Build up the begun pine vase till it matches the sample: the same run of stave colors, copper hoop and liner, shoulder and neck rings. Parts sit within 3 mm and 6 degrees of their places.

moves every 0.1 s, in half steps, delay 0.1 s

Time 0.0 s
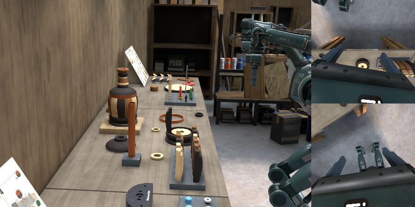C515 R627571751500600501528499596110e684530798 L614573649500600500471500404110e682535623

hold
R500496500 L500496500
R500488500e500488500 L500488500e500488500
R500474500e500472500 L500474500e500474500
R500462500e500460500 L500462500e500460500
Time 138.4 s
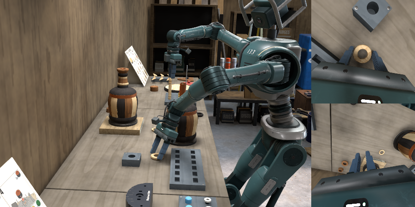C515 R525586728497600499545500411017e587527774 L505644602462591481456501590055e554552557

L500496500500500500490
L500476500500500500490
L500450500
L500418503
L502396507e515444481
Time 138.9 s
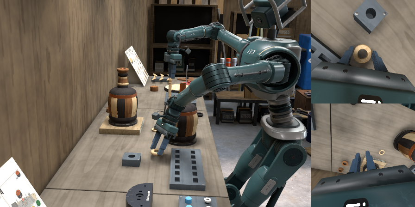C515 R525586728497600499545500411017e587527774 L505637602462591481456500590055e555550555

L508384518e512436490
L515384531e508438500
L524388545e503444511
L528392554e499444521
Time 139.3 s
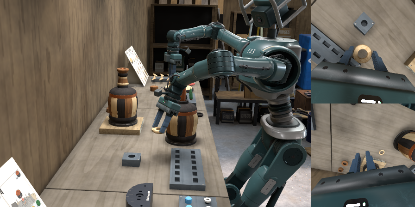C515 R525586728497600499545500411017e587527774 L508613607462591481456500590055e558538553

L531398563
L536404567
L539410573
L542412578
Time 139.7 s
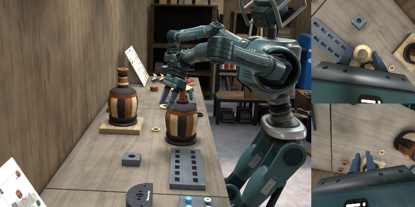C515 R525586728497600499545500411017e587527774 L515592620462590481456501590055e557527559

L543418582e492448561
L546422585e495446569
L549430588e496452574
L549440588503498500500e498460578
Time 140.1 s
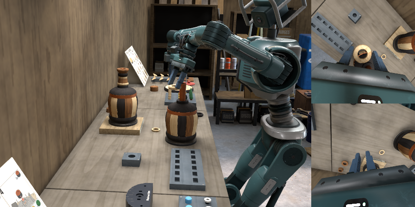C515 R525586728497600499545500411017e587527774 L525574637462590480456501590055e555516572

L542464578e498472569
L533488561500500500500
L519512535
L509524514
